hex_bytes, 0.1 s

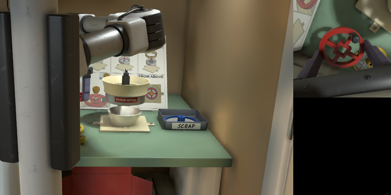R -214 281 1097, 0 100 -1, 78 -1 -63, 86. Base. Camera 1221, 1 25 97, 100 -6 0

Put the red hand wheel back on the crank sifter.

82884A6FA8008008004FD800800800
